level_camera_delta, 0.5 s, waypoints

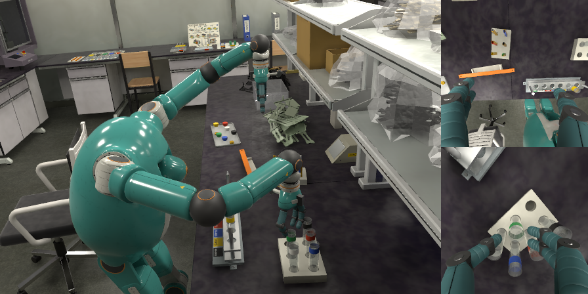R 159 758 1003, 1 100 0, 68 0 74, 42, tips 0 -30 145, 12 29 147, -12 29 146. L 127 500 1481, 0 100 -1, -8 -1 -100, 126, tips 0 75 145, 12 -74 147, -12 -74 147. Base. Camera 1702, -3 42 91, 100 8 0

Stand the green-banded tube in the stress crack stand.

R501521502t500500500i500500500m500500500 L500500500 B500500500
